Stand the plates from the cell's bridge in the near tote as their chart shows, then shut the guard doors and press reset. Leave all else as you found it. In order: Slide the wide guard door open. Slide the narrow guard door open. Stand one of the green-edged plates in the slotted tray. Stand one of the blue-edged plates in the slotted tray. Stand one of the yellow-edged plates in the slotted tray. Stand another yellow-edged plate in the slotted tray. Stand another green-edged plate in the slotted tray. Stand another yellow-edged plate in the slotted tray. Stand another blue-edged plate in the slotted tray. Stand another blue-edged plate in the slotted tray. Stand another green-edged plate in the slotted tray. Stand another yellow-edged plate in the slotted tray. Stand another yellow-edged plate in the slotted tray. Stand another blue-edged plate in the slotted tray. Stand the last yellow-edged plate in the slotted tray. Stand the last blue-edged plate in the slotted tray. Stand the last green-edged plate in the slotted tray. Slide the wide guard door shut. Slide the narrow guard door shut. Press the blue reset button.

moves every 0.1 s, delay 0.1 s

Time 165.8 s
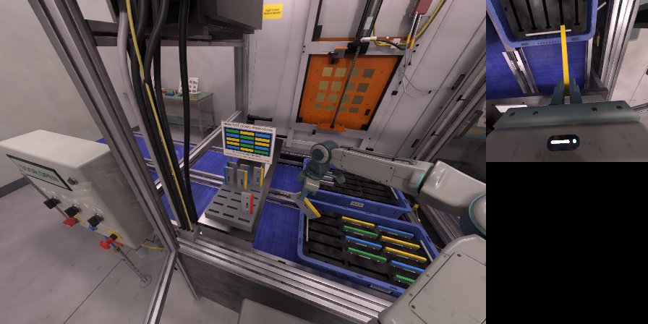C535 R566629366491600503466500406009e611556288 E516535

R558535469493499479500e499494490
R557537470493500479500e498496496
R555539471492500479500e499500502
R553542471492500480500e501505508
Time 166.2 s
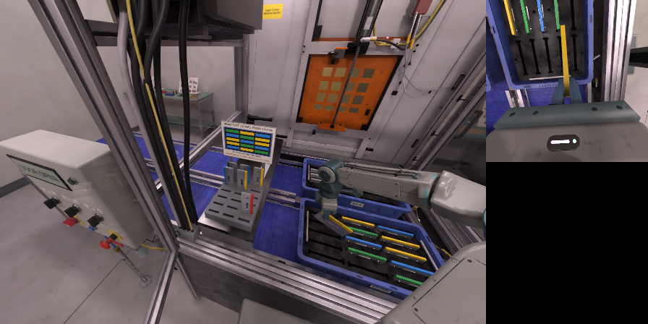C535 R590644353520598493467500406009e612554283 E516535

R551544472493499480500e503510513
R549544473493499479500e505516518
R547545474493500480500e507523522
R543547477494500482500e510530524
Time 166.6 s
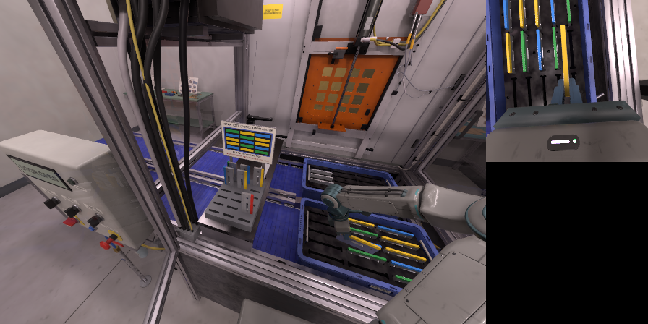C535 R612662341547587483467500406009e613558287 E516535

R536549480495499485500e512536525
R523543487497499491500e511534520
R510533494499500496500e508527514
R503520497
